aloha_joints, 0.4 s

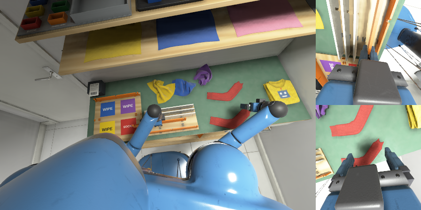R joints 62 18 102 20 -103 -44, 384 -621 184, 42 -7 -91, -17 -98 0, 94. L joints -42 10 104 0 -113 -48, 381 -55 107, 0 -1 -100, -100 -1 0, 10. Torso joints 706. Base. Camera 111 -122 1044, 39 6 -92, -10 -99 -11
[-0.729, 0.169, 1.810, 0.006, -1.973, -0.833, 0.10, 1.076, 0.320, 1.780, 0.350, -1.802, -0.769, 1.00, 0.706, 0.000, 0.000, 0.000]

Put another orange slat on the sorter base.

[-0.567, 0.082, 1.919, 0.002, -1.998, -0.996, 0.00, 1.075, 0.320, 1.781, 0.349, -1.802, -0.769, 1.00, 0.706, 0.000, 0.000, 0.000]
